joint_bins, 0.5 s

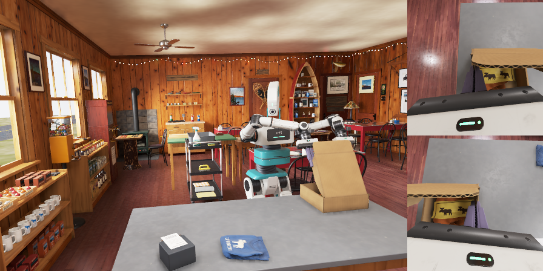R joints 117 12 -113 79 -90 71 84, 626 -64 248, 51 -9 -86, -27 -96 -6, 2. L joints 113 32 -110 78 -88 63 46, 668 182 250, 50 -7 -86, -4 -100 6, 3. Torso joints 352. Base. Camera 1981 -1160 672, -95 28 -13, 29 96 -4

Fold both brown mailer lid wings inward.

127 128 128 124 129 129 125 7 126 125 129 122 129 126 125 7 128 123 128 129
